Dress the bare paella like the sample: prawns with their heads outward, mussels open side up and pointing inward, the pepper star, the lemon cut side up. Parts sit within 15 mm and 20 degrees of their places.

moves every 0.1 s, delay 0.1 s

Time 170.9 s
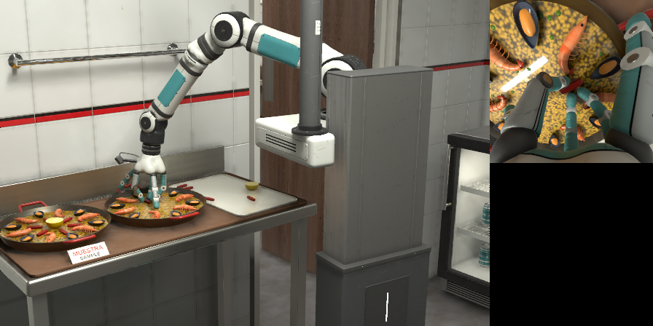C515 R421667765488599499576510564023t500481647i605465635m511516647r489516646l391464633e493531734

R502495499
R504490500t500499500i502499498l499500499
R510483502i505499496l497499498
R518478504500501500500t500498500i506499495m501501500l497499497
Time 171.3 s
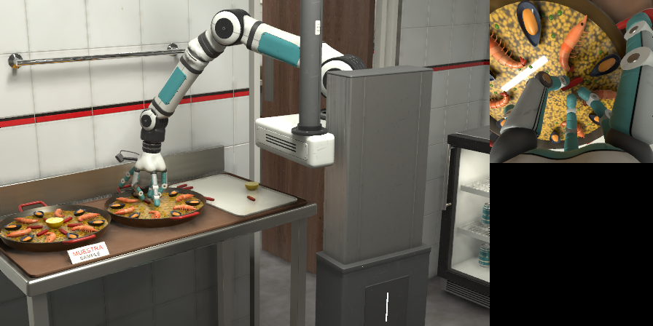C515 R422664765488599499576510564024t500481647i606465635m512516646r488517646l392464633e494529734

R533482507500502499500t500497500i505499496m501502500r499501500l496499497
R545488509500503498500t500498500i504499497
R551493511500504497500
R551496511500504497500
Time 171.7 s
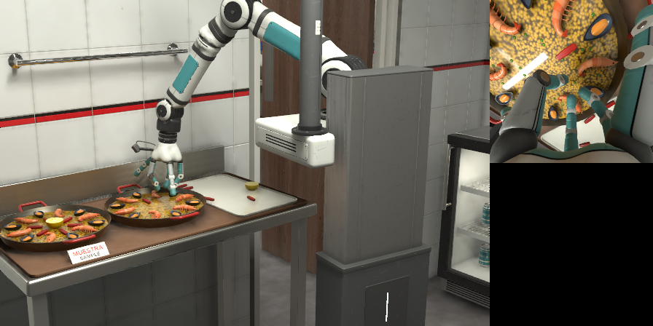C515 R438658769489599499578509561027t500478647i613463629m513517646r487517646l388464630e500518735

R551498511500503498500l498500498
R551499511500503498500
R551499511500503497500l498499498
R551499511500504497500l497499497
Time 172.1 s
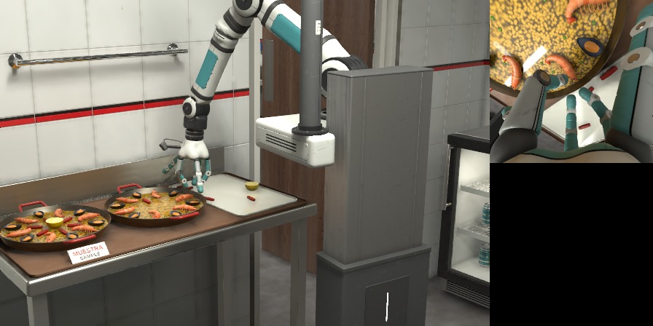C515 R460657774492600500582507557028t500478647i613463629m513517646r487517647l389464631e509510739

R551500511500504497500
R551500511500503497500l499500499
R551501511500503498500
R551503511501503498500l499499499
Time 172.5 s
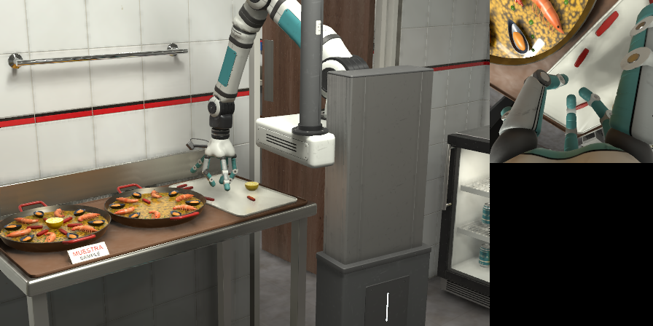C515 R482658779496600500585504553028t500478647i613463629m513517646r487518647l388464630e518505744

R548505510500503497500l498499498
R543506509500503497500
R533505508l499500499
R523504505500502499500
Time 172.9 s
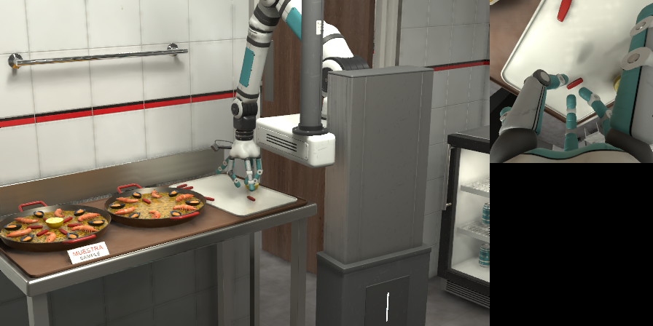C515 R502660783499600500587501549028t500478647i613463629m513517646r487518647l387463629e526504750

R512502502
hold
hold
hold
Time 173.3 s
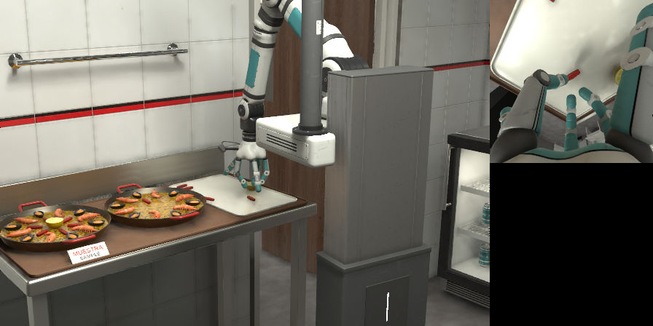C515 R506661784500600500588500548028t500478647i613463629m513517646r487518647l387464629e529504752

hold
R503510499
R503521499500501500500
R502523500
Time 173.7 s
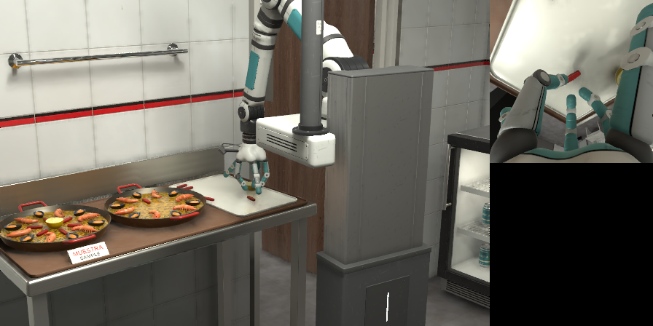C515 R506664784500600500588500548028t500478647i613463629m513517646r487518647l387463629e528506753

R501518500t500502500m499499500r501499500
R501512499t500506500m497496500r503496500
R501507499
R501503500t500506500m497496500r503496500
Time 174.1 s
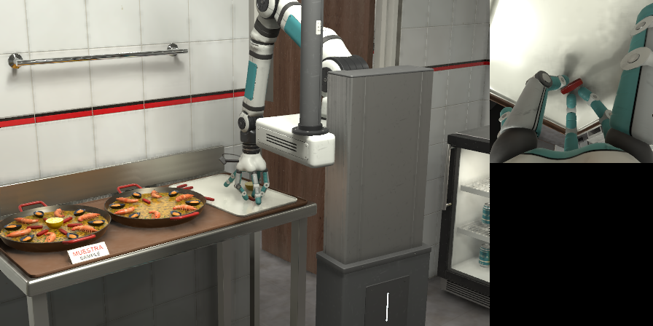C515 R506672784500600500588500547022t500482647i613463629m511516647r489516647l387463629e525512757

Rt500505500m497496500r503496500
R502502500t500505500m497496500r503496500
Rt500501500m497496500r503496500
Rt500502499i499500501m499499499r501499499l502500501
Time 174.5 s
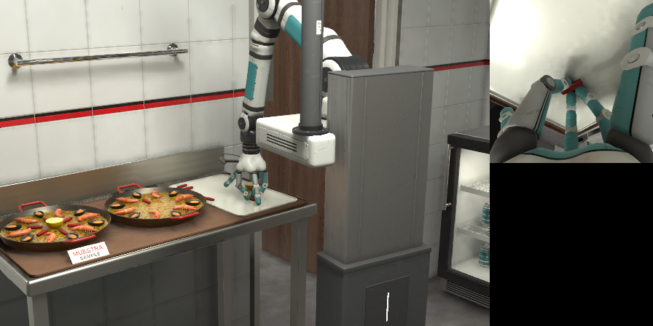C515 R506672784500600500588500547013t500486647i613463629m509512647r491512647l387463629e525513757

Rt500502498i498501502l504501503
R501501500i497501503l505501504
R502499500
R502497500
R502494499i498500501m500499499l502501502
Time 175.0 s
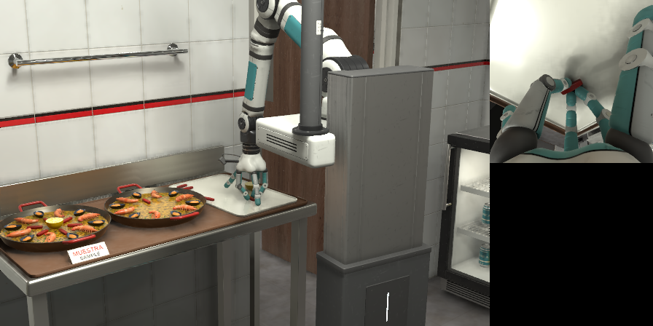C515 R506672784500600500588500547013t500486647i610464631m509512646r491512646l392464633e525513757

R501489499l502501502
R499484499m500498499
R493477496500496500500i497501502
R485473493500491500500
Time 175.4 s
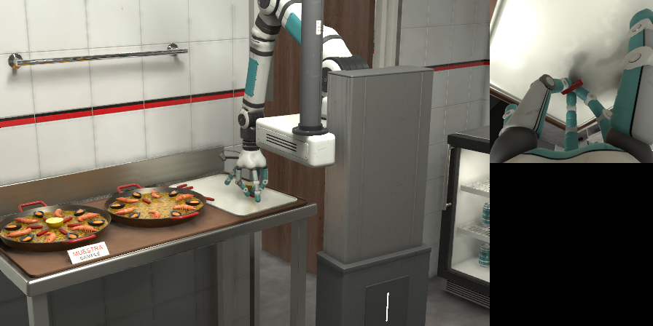C515 R506668784500600500588500547014t500486646i608464633m509512646r491512647l394465635e527509755

R472477489501487501500
R461485485501484501500
R455492484500482501500
R453496484500482502500
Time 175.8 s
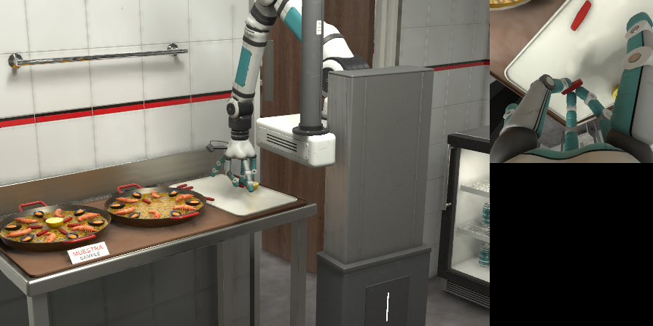C515 R494658779499600501578500563014t500486646i606465635m509512646r491512647l394465635e523503747

R454498483499482502500
R455498482499482502500
R454498482500482502500
R454498483500482502500
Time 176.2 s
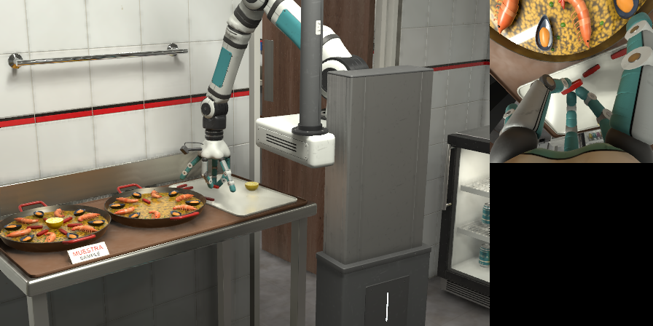C515 R473657772497600500558502582014t500486646i605465635m509512646r491512647l394465635e514506740

R454499483499482502500
R454499483499482502500
R454500483500482502500
R454500483500483502500m499499500r500498499
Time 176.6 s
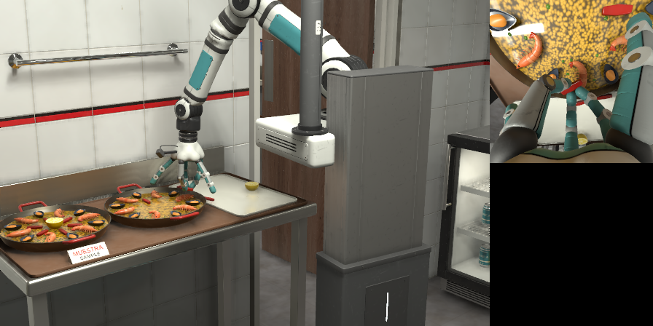C515 R451657765495600498533503594014t500486646i605465635m509512646r491512647l394465635e505511735

R454501483499483502500
R455501483499482502500
R458502484499483501500
R462503485499485501500
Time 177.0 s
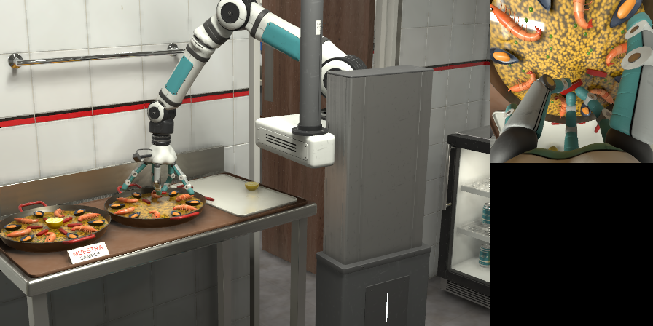C515 R430658757494600496506504600014t500486646i605465635m509513647r491512646l394466635e497520730

R470503489499489502500
R480502492500492502500
R491501496500496501500
hold
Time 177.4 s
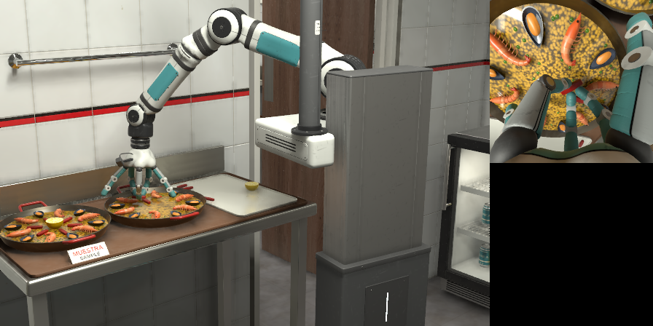C515 R416660752494600494487505599014t500486646i605465635m509513647r491512646l394466635e491529727

hold
R502498500
hold
hold
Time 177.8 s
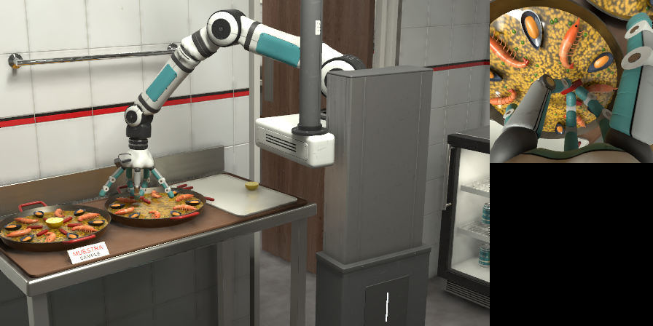C515 R416660752494600494487505599014t500486646i605465635m509513647r491512646l394466635e491530727

hold
R501507499500498500500
R501514499500496500500
R501515499m499498498
R501510500
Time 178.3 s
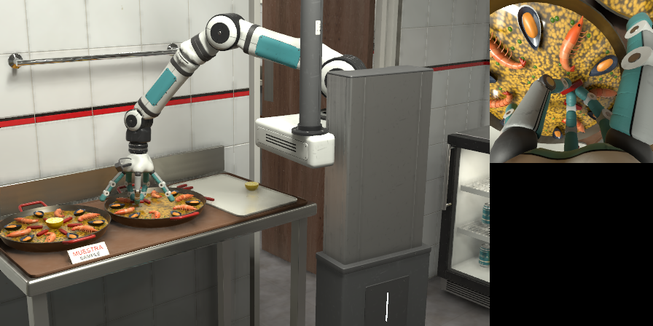C515 R416664752494600494483505598014t500486646i605465635m509513647r491512646l394466635e490532727

R501505500
R502502500m500499500r501499500
Rt500501500r500499500
Rt500499500m500500501r500501500
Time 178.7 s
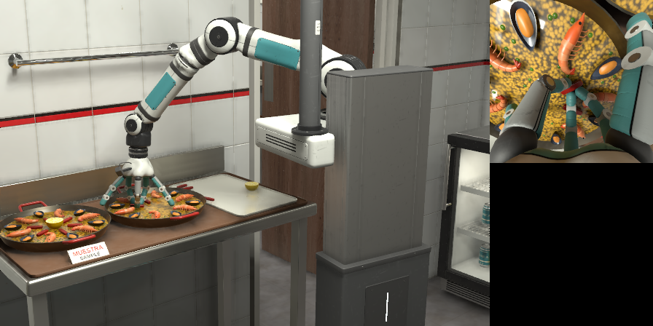C515 R415667752494600494483505598014t500486646i605465635m509513646r491512647l394466635e489535728

Rm500501500r499501500
R501499499t500499500m501501500
Rt500499500r499501500
Rt500497500m502503500r498503500
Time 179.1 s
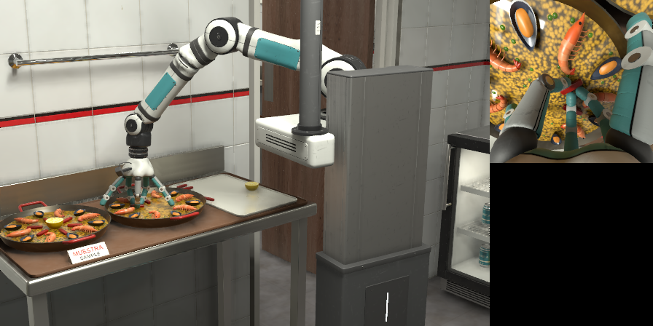C515 R415667752494600494483505598016t500485647i605465635m509513647r490513647l394466635e489535728

Rt500496500m502502500r497504500
Rt500497500r498503500
hold
R502498500
R502494500
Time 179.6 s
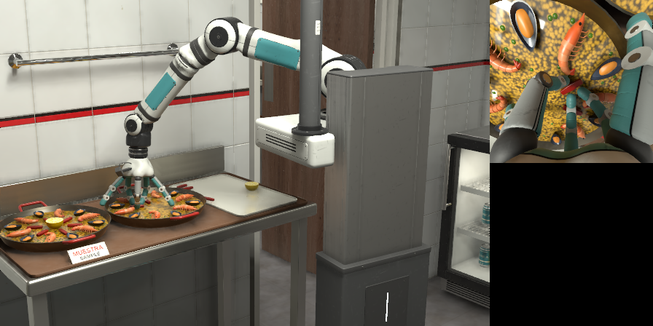C515 R415667752494600494483505598023t500481647i605465635m511515647r488516646l394466635e489535728

R502489500t500499500i502499499l498499498
R505481502501499499500i505499497l496499496
R510474507501499498500t500498500i505499496m501501500l495498496
R520473517502500496500t500498500i504499496m502502500r499502500l495499496
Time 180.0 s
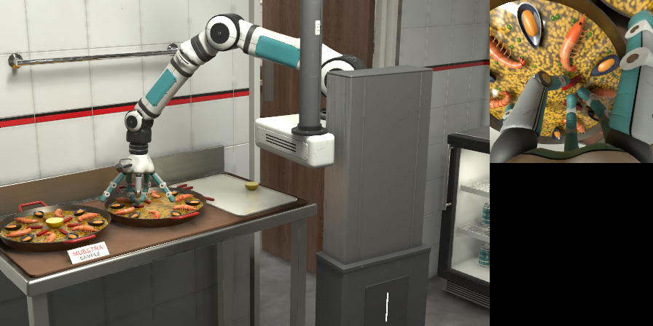C515 R416663752495600494483505598023t500480647i608465633m511515647r488516646l393465634e490531728

R530478526504500494500t500498500i503499497l497499497
R536486531505499494500r499501500l499500499
R538493533504499493500l497499497
R539497534504499493500
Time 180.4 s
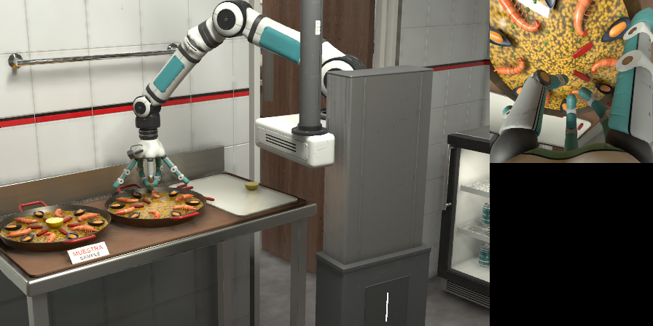C515 R430653765503600500482501598028t500478647i610464632m513517647r487518646l390464632e497522732

R539498534505499493500i503499497
R540498532505499493500
R539498533504499493500
R539499534504499493500
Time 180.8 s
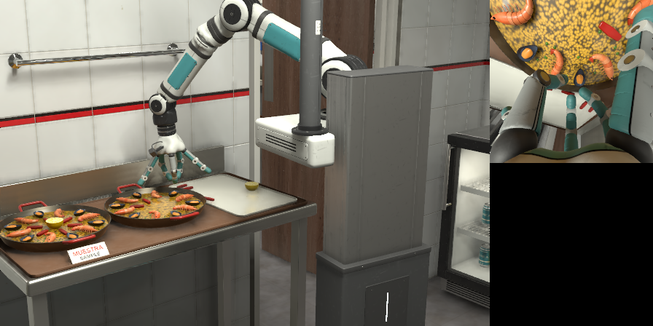C515 R445653778512599506480497598028t500478647i611464631m513517647r487518646l388464630e500520737

R539500533505499493500
R539499533505499494500
R538499533505499494500
R536501531504498494500
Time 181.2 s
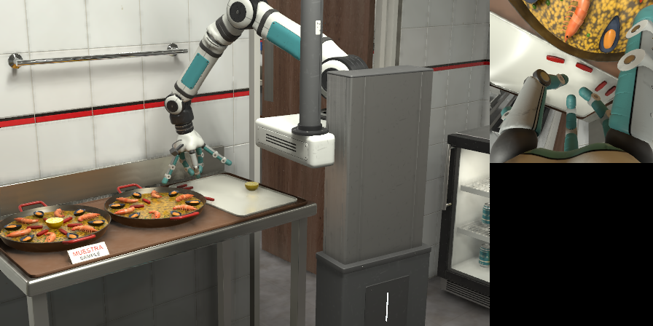C515 R464653795523597513478492597028t500478647i611464631m513517647r487518646l388464630e507519745

R533502527504498494500
R526501521503499495500
R518500515502500497500
R510499508502500499500
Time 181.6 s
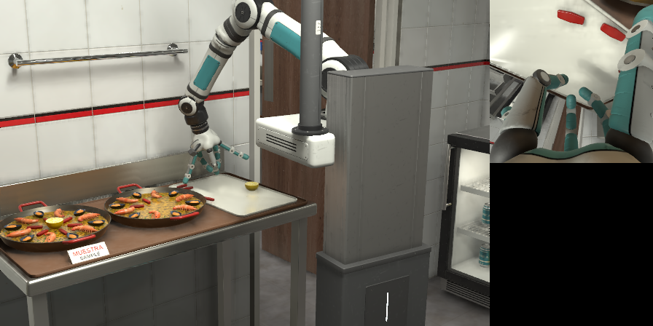C515 R476654806529594517476490596028t500478647i611464631m513517647r487518646l388464630e509519748

hold
hold
hold
R500511499
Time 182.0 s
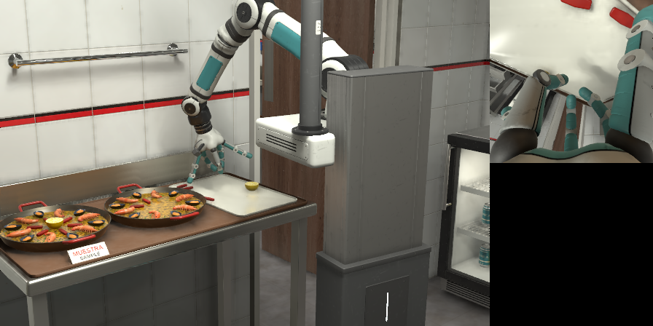C515 R478654808530593519475489596028t500478647i611464631m513517647r487518646l388464630e510519749

R500522498
R500523499
R501516499
R502508499500500500500
